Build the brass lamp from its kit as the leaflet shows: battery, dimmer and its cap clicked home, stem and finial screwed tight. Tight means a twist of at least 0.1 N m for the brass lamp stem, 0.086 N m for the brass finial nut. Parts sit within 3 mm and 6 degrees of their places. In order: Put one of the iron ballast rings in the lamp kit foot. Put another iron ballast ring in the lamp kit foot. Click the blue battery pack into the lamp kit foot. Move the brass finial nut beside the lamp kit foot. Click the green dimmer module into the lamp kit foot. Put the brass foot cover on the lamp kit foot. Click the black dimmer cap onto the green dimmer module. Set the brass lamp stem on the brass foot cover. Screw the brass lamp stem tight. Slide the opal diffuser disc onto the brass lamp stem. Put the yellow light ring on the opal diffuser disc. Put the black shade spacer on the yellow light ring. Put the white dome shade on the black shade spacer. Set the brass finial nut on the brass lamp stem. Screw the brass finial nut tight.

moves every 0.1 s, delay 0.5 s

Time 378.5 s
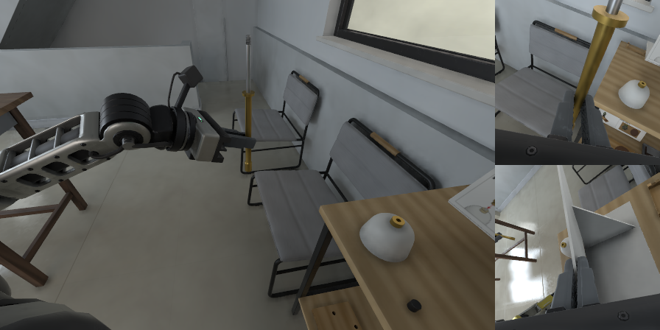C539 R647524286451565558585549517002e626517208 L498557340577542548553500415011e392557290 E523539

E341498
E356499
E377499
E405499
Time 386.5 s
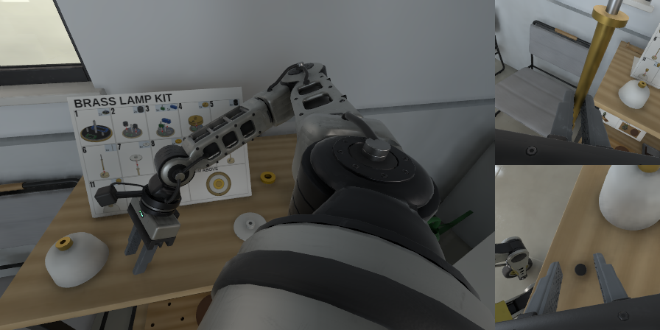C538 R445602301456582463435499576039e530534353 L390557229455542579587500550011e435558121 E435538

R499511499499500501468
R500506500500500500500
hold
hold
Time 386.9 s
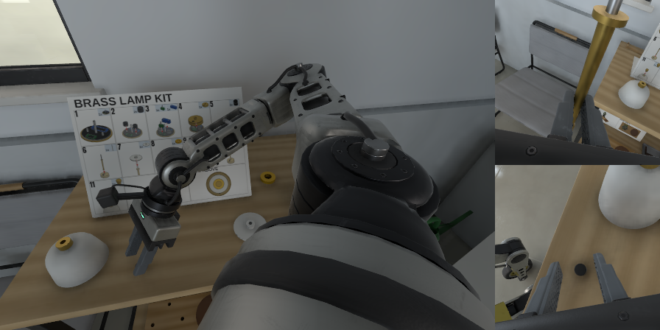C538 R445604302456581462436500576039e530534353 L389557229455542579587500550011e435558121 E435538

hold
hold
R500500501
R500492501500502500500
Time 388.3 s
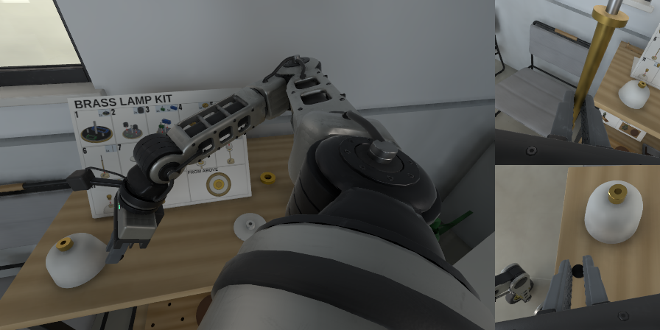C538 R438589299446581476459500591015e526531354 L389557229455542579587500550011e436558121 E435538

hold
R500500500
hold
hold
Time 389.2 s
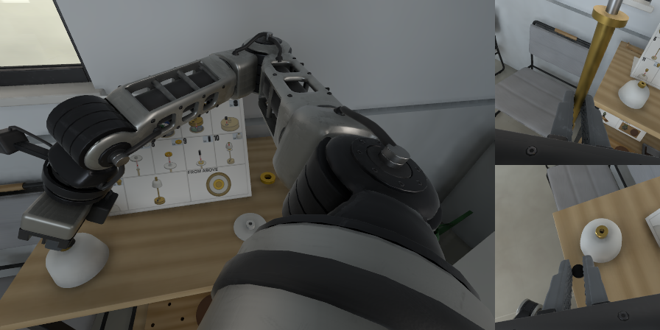C538 R429572295441581495492500600015e509522352 L390557229455542579587500550011e436558121 E435538

B500500565
L500500499 B500500571
B500500576
R500500499 B500500577
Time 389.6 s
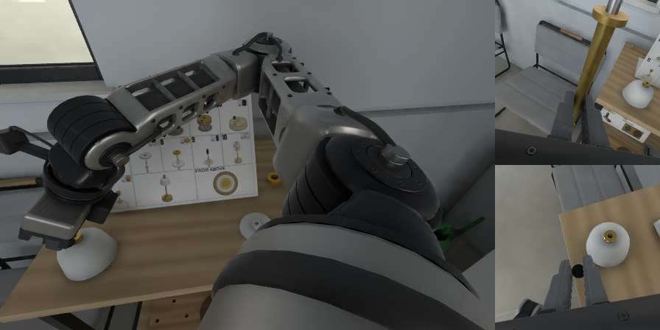C538 R429572295441581495492501600015e509522352 L389557229455542579587500550011e436558120 E435538

B500500576
B500500571
B500500565
B500500556
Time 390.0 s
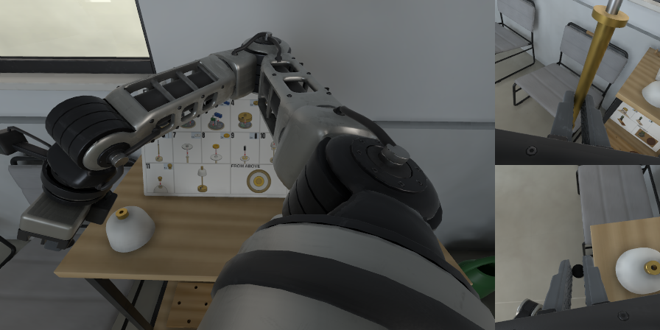C538 R429572295442581495492500600015e509522352 L389557228455542579587500550011e436557120 E435538

B500500545
R500500501 B500500532
L500500501 B500500519
R501500501 B498500507
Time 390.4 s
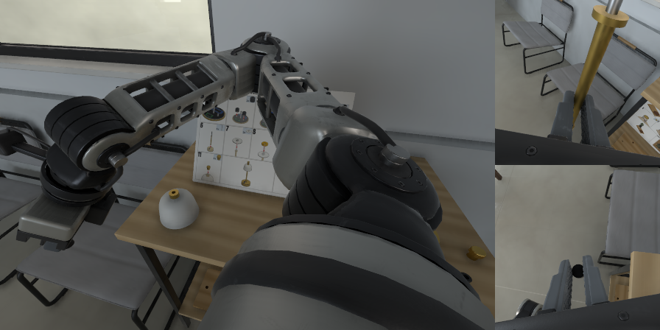C538 R429572295442581495492500600015e509522352 L390557228455542579587500550011e436557120 E435538

R501500501 L500500502 B490500500
L501499501 B478500499
B464500499
B453500500
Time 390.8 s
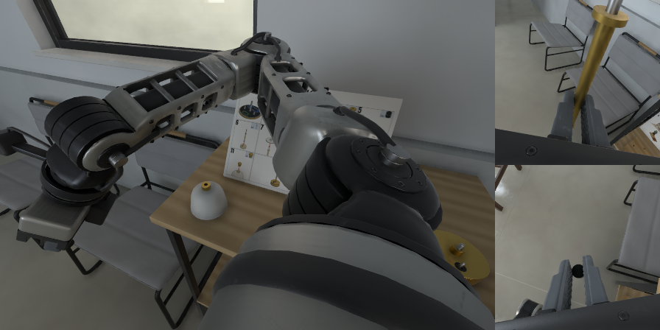C538 R429572295442581495492500600015e508522352 L390557228455542579587500550011e436557120 E435538

B444500500
B438500500
B435500499
B436500499
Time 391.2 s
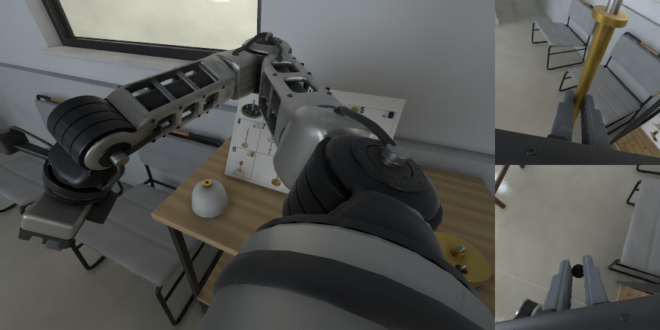C538 R429572295442581495492501600015e510522352 L390558229455542579587500550011e436558120 E435538

B440500499
B446500499
B454500499
B465500500
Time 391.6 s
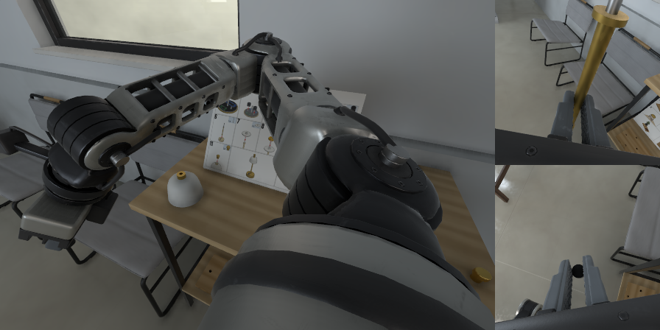C538 R429572295442581495492501600015e509523352 L390557229455542579587500550011e436558121 E435538

B478500500
hold
B499500496
B501500488
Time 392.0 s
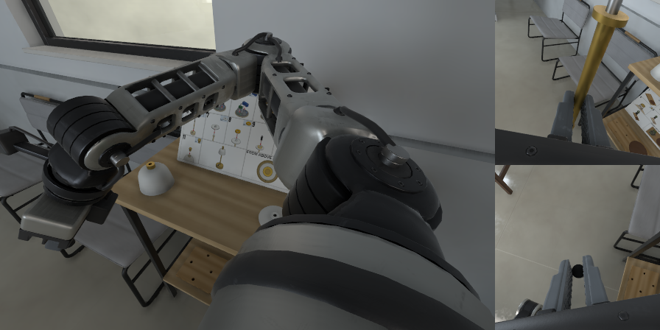C538 R429572295441581495492500600015e511523351 L390557229455542579587500550011e437558120 E435538

L500500500 B500500479
R501499500 B500500470
R501500501 L500500501 B499500462
B499500454
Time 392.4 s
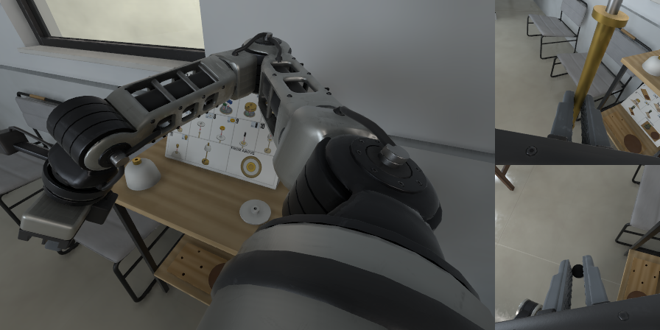C538 R429572295441581495492500600015e509523352 L390557229455542579587500550011e435558121 E435538

B500500447
B500500440
B500500434
L500499501 B500500429
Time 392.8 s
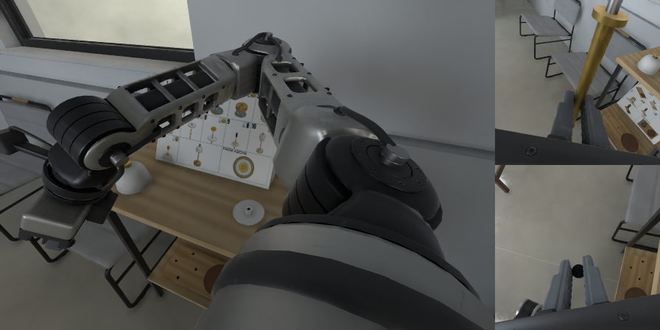C538 R429572295441581495492500600015e509523352 L390557229455542579587500550011e436558121 E435538

B500500424
R500500501 B500500421
R501500501500501500500 B500500418
B500500417
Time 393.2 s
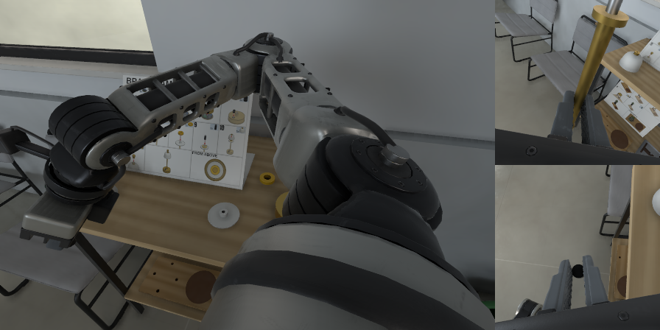C538 R429572296441581495492500600015e510523352 L390557229455542579587500550011e436558121 E435538

B500500416
B500500416
B500500417
B500500419
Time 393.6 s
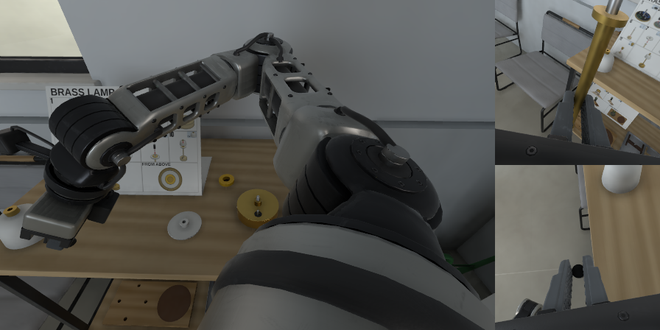C538 R429572296441581495492500600015e514523352 L389557229455542579587500550011e432558124 E435538

B500500422
B500500426
B500500431
B500500436
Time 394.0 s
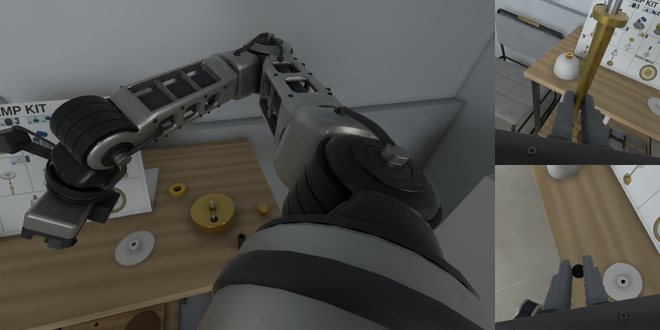C538 R429572296441581495493501600015e510523352 L389557229455542579587500550011e435558121 E435538

R499500499 B500500442
B500500449
L500500499 B500500457
B500500465
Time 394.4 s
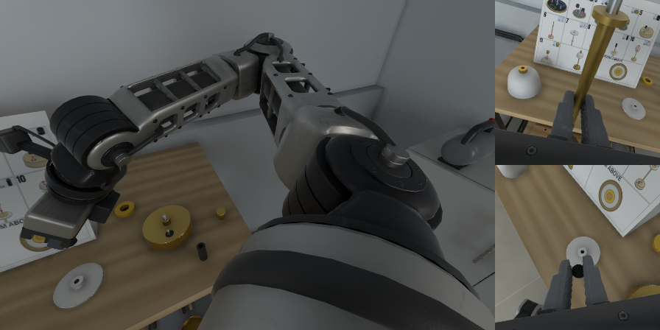C538 R429572296441581495493501600015e510523352 L389557229455542579587500550011e435558121 E435538

B500500473
B500500482
L500500499 B500500491
R499500499500499500500
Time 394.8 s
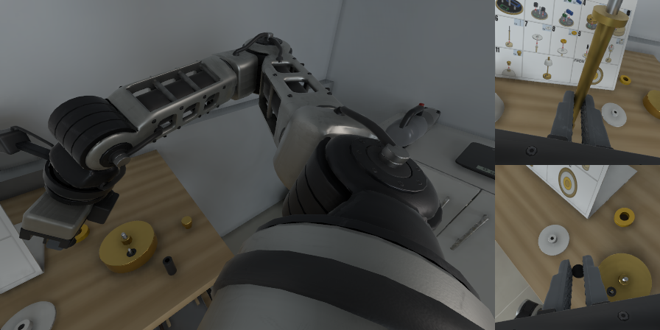C538 R429572296441581495493501600015e511523352 L389557229455542579587500550011e434558122 E435538

hold
hold
hold
E503501
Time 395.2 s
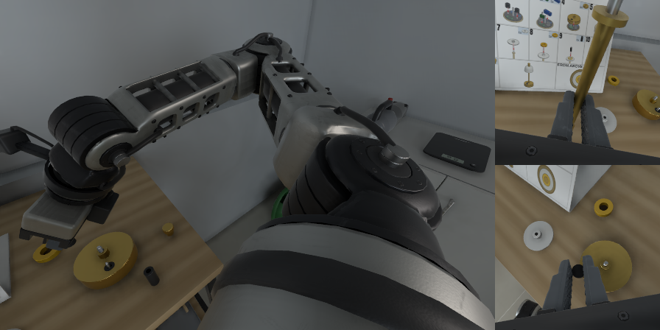C538 R429572296441581495493501600015e509523352 L389557229455542579587500550011e435558121 E435538

E521506
E552515
E586525
E610532
E617534
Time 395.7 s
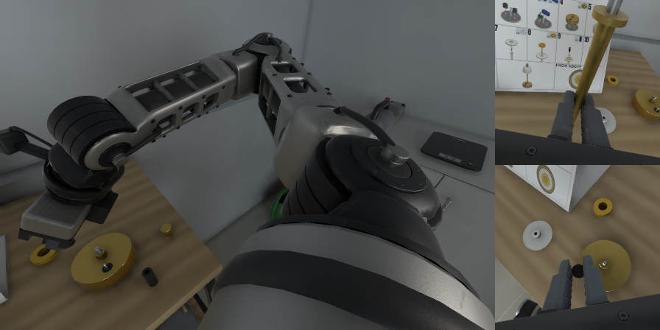C538 R429572295441581495492501600015e509523352 L389557229455542579587500550011e436558121 E435538

E605530
E574522
hold
hold
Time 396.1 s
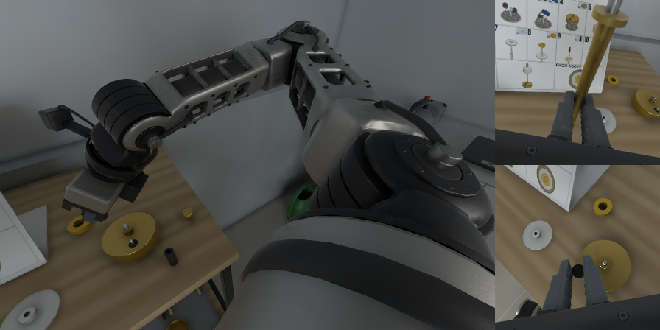C541 R446570311442581508514501599015e537521347 L393556255474542587596500529011e413557139 E448542

hold
hold
hold
hold
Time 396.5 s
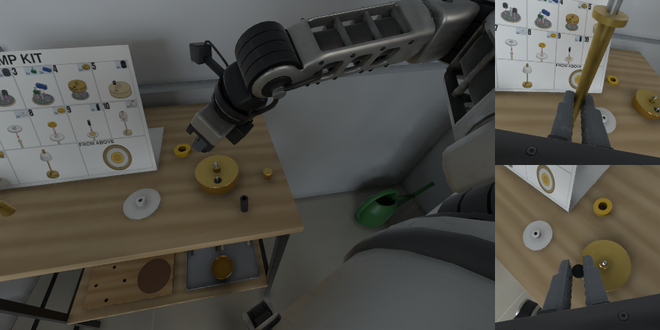C548 R484568327450581531553501585015e582519324 L413553298511542590599500488011e384554184 E472549

R501501500500499500500
R505508501500493500500
R511517501500486500500
R515524501500480500500
R516527501500477500500
